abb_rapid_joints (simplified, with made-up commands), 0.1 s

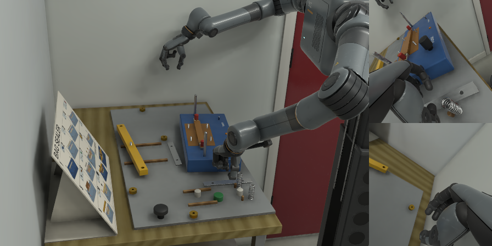R joints 6 76 -24 110 48 -48 39, 559 -401 209, 0 0 -100, 100 -1 0, 30, tips 16 24 123, 26 70 125, 6 69 125, -13 40 67. L joints 34 72 -84 119 56 -19 -11, 387 163 44, 0 1 -100, -31 95 1, 13, tips 17 -25 108, 26 -67 109, 6 -44 75, -13 -40 66. Torso joints 851. Base. Camera 591 1430 840, -4 -90 -44, -100 3 3
T_ROB_R: MoveAbsJ [6.3,75.9,-23.9,110.4,47.9,-47.7,38.8], v10, fine, tool0;
T_ROB_R: g_MoveTo 29.5;
T_ROB_R: Set_thumb [16.3,23.5,123.3];
T_ROB_R: Set_index [25.6,69.8,124.9];
T_ROB_R: Set_middle [5.6,69.4,124.7];
T_ROB_R: Set_ring [-13.1,40.3,66.7];
T_ROB_L: MoveAbsJ [34.3,72.3,-84.4,118.8,55.5,-19.3,-10.6], v10, fine, tool0;
T_ROB_L: g_MoveTo 13.3;
T_ROB_L: Set_thumb [17.0,-25.5,107.5];
T_ROB_L: Set_index [25.8,-67.1,109.1];
T_ROB_L: Set_middle [5.6,-43.5,74.9];
T_ROB_L: Set_ring [-13.1,-40.3,66.5];
Set_torso [850.8];
Set_base [0.0,0.0,0.0];

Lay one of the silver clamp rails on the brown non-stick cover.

T_ROB_R: g_MoveTo 29.4;
T_ROB_R: Set_thumb [16.0,23.6,123.3];
T_ROB_R: Set_index [26.1,70.4,124.9];
T_ROB_R: Set_middle [5.6,69.3,124.6];
T_ROB_R: Set_ring [-13.3,40.3,66.8];
T_ROB_L: MoveAbsJ [34.6,71.8,-84.8,118.1,56.3,-19.1,-11.2], v30, fine, tool0;
T_ROB_L: g_MoveTo 13.2;
T_ROB_L: Set_thumb [16.7,-25.6,107.8];
T_ROB_L: Set_index [25.5,-67.6,108.8];
T_ROB_L: Set_middle [5.6,-43.5,75.0];
T_ROB_L: Set_ring [-13.1,-40.3,66.6];
